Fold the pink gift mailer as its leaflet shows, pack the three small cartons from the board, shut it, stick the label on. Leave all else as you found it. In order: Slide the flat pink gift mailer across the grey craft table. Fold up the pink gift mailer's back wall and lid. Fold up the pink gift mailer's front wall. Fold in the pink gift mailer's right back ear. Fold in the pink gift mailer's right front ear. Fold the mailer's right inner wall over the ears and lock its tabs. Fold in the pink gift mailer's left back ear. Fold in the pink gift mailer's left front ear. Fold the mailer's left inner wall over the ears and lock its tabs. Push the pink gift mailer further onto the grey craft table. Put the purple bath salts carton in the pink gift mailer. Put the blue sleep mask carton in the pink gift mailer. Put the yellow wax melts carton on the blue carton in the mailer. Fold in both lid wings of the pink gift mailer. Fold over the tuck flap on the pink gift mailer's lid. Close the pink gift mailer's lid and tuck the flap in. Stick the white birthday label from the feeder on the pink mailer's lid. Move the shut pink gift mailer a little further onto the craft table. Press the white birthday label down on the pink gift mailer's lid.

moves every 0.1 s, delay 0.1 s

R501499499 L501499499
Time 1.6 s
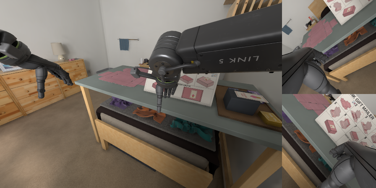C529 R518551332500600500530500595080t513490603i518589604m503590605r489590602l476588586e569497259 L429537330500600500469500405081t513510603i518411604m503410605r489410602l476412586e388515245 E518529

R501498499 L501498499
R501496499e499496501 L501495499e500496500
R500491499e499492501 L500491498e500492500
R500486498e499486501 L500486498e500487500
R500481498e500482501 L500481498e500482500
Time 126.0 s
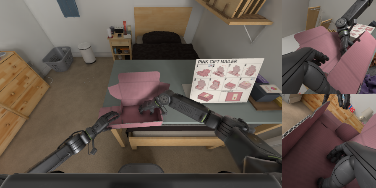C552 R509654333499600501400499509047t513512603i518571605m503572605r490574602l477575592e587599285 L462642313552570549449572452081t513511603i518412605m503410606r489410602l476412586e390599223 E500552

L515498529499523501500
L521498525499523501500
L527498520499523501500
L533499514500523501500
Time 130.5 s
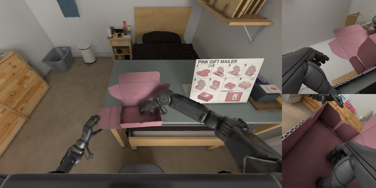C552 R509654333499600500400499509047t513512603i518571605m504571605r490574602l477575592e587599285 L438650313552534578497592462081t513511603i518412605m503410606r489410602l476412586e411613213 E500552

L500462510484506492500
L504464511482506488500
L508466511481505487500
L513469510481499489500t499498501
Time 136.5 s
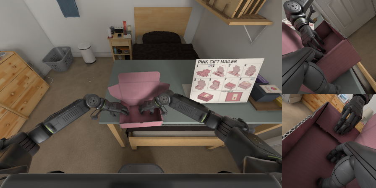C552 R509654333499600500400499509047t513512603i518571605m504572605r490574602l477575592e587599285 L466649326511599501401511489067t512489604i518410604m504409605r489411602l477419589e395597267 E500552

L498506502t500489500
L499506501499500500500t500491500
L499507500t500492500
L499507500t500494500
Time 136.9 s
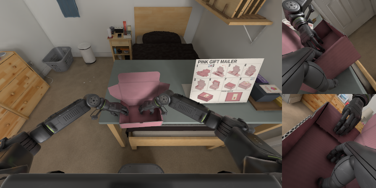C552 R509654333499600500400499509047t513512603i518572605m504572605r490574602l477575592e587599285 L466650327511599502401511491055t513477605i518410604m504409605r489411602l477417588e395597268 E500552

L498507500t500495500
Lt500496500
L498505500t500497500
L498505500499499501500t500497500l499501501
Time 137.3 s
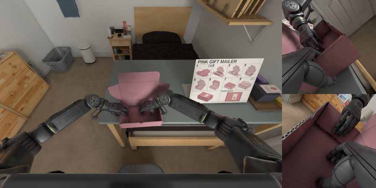C552 R508654333499600501400499509047t513512603i518572605m504572605r490574602l477575592e587599285 L466651327512599502401512491049t513471605i518410604m504409605r489411602l477416588e395598268 E500552

Lt500497500
Ll499501500
Lt500497500l500499500
Lt500497500l500498499
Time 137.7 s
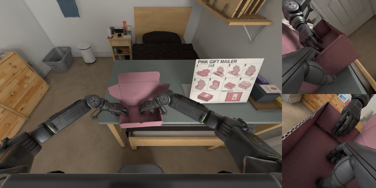C552 R509654333499600501400499509047t513512603i518572605m504572605r490574602l477575592e587599285 L466651327511599502401511491046t513468605i518410604m504409605r489411602l477416588e396598268 E500552

Lt500497500l500496498
Lt500496500
Lt500497498i500504501m500503500r500502501
Lt500495497i500505502m500504501l499501501
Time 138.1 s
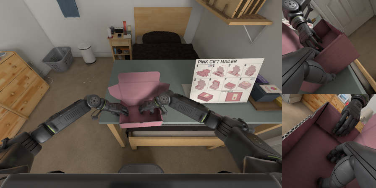C552 R509654333499600500400499509047t513512603i518572605m504572605r490574602l477575592e587599285 L466651327511599501401511491042t513464605i518410604m504409605r489411602l477411585e396598268 E500552

Lt500494497i500507502m500506501
L499502500
Lt500497500l500501501
L499501500
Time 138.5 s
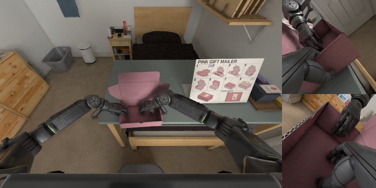C552 R509654333499600500400499509047t513512603i518572605m504572605r490574602l477575592e587599285 L466652327511599501401511491032t513459602i518414605m504414605r489412603l476411585e396598268 E500552

hold
L499500500
hold
L499500500i500503501
L499499500
hold
L499499500
L499499500
hold
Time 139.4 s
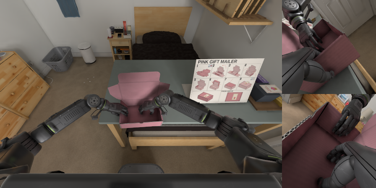C552 R509654333499600500400499509047t513512603i518572605m504572605r490574602l477575592e587599285 L466651327511599501401511491031t513458603i518415605m504414606r489413603l477412586e396598268 E500552

L499498500
hold
hold
L499498500t500498499
Lt501497498i500504501m500502500
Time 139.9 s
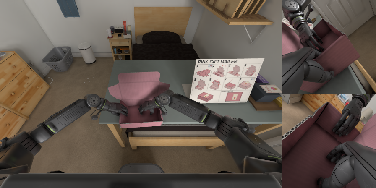C552 R509654333499600500400499509047t513512603i518572605m504572605r490574602l477575592e587599285 L466651327511599501401511491031t513458602i518415606m504414606r489413603l477412586e395598268 E500552

Lt501496498i500505501m500503500
Lt501496498
Lt500496498i500505501l500501501
Lt500495498i500505501m500503500r500501500
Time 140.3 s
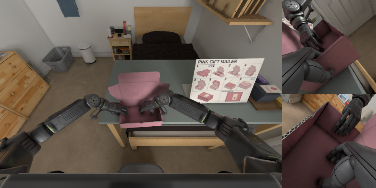C552 R509654333499600500400499509047t513512603i518571605m504572605r490574602l477575592e587599285 L466650327511599501401511490028t514456601i518416606m504415605r489413603l477412586e395597268 E500552

Lt500494497i500505501
Lt501493497i500506501
Lt501493496i499506501m500503500r500501500
Lt501492496i499507501
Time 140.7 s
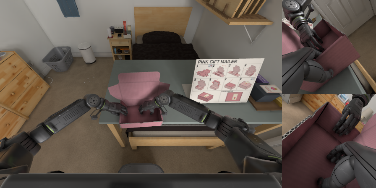C552 R509654333499600500400499509047t513512603i518571605m504572605r490574602l477575592e587599285 L466650327511599501401511490025t513455601i518418606m504417605r489413603l477413586e395597268 E500552

L501499501t501491495m500503500r500502500
L501498501t501490495i500507501
Lt501489494m500502500r500502500
L501498500t501488494i500507501m500502500r500502500
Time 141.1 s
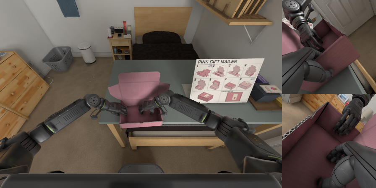C552 R509654333499600500400499509047t513511603i518571605m504571605r490574602l477575592e587599285 L466650327511599501401511490022t514454601i518420606m504419605r489415603l477413586e395597268 E500552

L501497500t501487493i500508501m500503500r500502500
Lt501486493r500503500
L501497500t502485492i499509501m500504500
L501497500t502483491i499511501m500505500r500503500
Lt502482490i499512501r500503500
Lt502480489i500513500m500506500r500503500
Lt502479488r500504500
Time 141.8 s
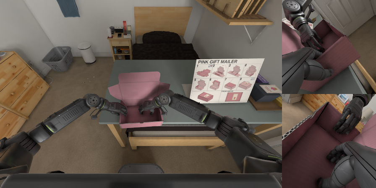C552 R509654333499600500400499509047t513511603i518571605m504571605r490574602l477575592e588599285 L466650327511599501401511490020t513453602i518421607m504420605r490420602l477413586e395597268 E500552

Lt503477486i500515499m500508499
Lt504474484i499516499m500508499r500504500
Lt504473483m500509499
Lt504472482i499517499r500504500
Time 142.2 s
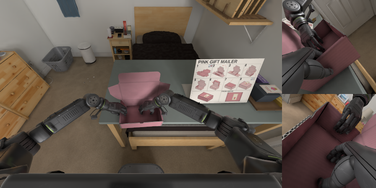C552 R509654333499600500400499509047t513511603i518571605m504571605r490574602l477575592e588599285 L466650327511599501401511490018t513453602i518423606m504422605r490422602l477413586e395597268 E500552

L502498500
L502497500t504472481r500504500
Lr500504500
L502496500
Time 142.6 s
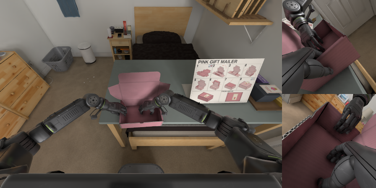C552 R509654333499600500400499509047t513511603i518571605m504571605r490574602l477575592e588599285 L465649327511599501401511490016t513453602i517425606m504424605r489423602l477413586e395597268 E500552

Lr500504500
Li500516499m500508499
L502496500
hold
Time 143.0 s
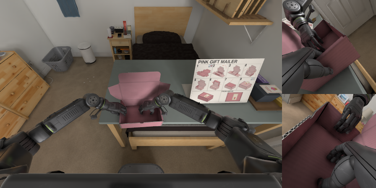C552 R509654333499600500400499509047t513511603i518571605m504571605r490574602l477575592e588599285 L465649326510599501401510490014t513452602i517426606m504425605r489425602l477413586e395597267 E500552

Lr500504500
hold
hold
hold
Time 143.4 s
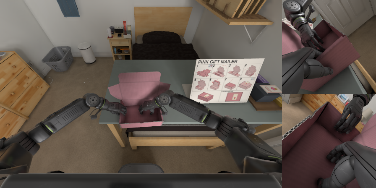C552 R509654333499600500400499509047t513511604i518571605m504571605r490574602l477575592e588599285 L465649326510599501401510490013t513452602i518427606m504426605r489426602l477413586e395597267 E500552

Lm500505500
L503496500
hold
L503495500
hold
L502495500r501503500
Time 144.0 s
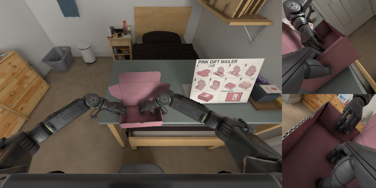C552 R509654333499600500400498509047t513511604i518570605m504571605r490574602l477575592e588599285 L465649326510599501401510490012t513452602i518428606m504427605r489426602l477413586e395597268 E500552

L502495500
L502495501
L502495501m500505499l500501501
hold
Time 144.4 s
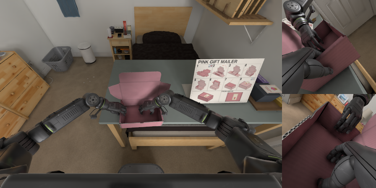C552 R509654333498600500400498509047t513511604i518570605m504571605r490574602l477575592e588599285 L465648326510599501401510490012t513452602i518428606m504427605r490427602l477413586e395597268 E500552

hold
L502495500l500502501
Ll500502501
L502495500l500502501
L502495500i500513499r500503500l500502501
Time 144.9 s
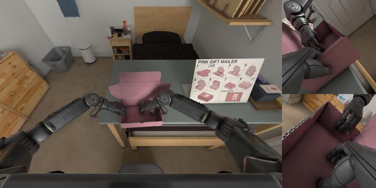C552 R509654333498600500400498509047t513511604i518570605m504571605r490574602l477575592e588599285 L465648326510600501401510491012t514453602i518429606m504427605r490427602l477415587e395596268 E500552

L501494500
hold
Ll499502501
L501495500t503472481
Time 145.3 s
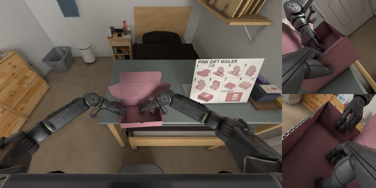C552 R509654333497600500400497509047t513511604i518570605m504571604r490574602l477575592e588599285 L465648326510600501401510491012t514453602i518429606m504428605r490428602l477416588e395596268 E500552

L501495500
Ll500501501
Lm500504500
hold
Ll500499499
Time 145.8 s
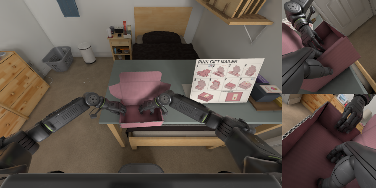C552 R509654333497600500400497509047t513511604i518570605m504571604r490574602l477575592e588599284 L465647326510600501401510491011t513453602i518429606m504428605r490428602l477416588e395596268 E500552

Ll500498499
L501498500501500498500l500497499
L501500500501500495500
L501502500501500492500l500502501
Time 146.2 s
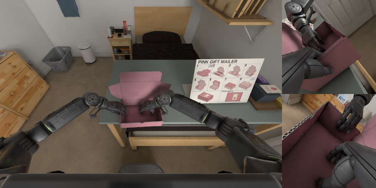C552 R509654333497600500400497509047t513511604i518570605m504570604r490574602l477575592e588599285 L465647327510599501401510490010t513452602i518429606m504428605r490428602l477414587e395596268 E500552

L501504500501499491500l500504502
L501505500501499490500
L501505500501499490500i499512498r499502500
L500505500501500490500r499503500l500504502
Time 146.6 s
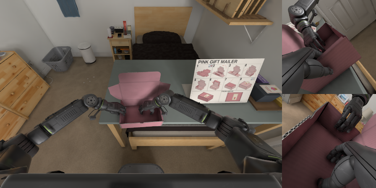C552 R509654333499600500400499509047t513511604i518571605m504571605r490574602l477575592e588599285 L466649327518598502402518491010t513453602i518431606m504429605r490429602l477415588e395598266 E500552

L500507500500499490500t504471480
L500508500500499491500l499504502
Lt504472481l499504502
L500507500499499498500
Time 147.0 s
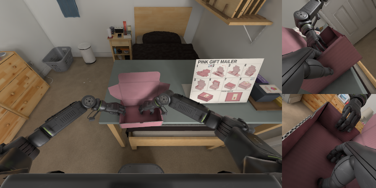C552 R509654333499600501400499509047t513511604i518571605m503571605r490574602l477575592e587599285 L466649327528596504404528492010t513454603i518431605m504430605r489430603l477414587e395600264 E500552

L500506500498498502500
L501506500498498505500t503471481r500501500
L501506500497498506500
L502505500497499507500t503470480r500502499
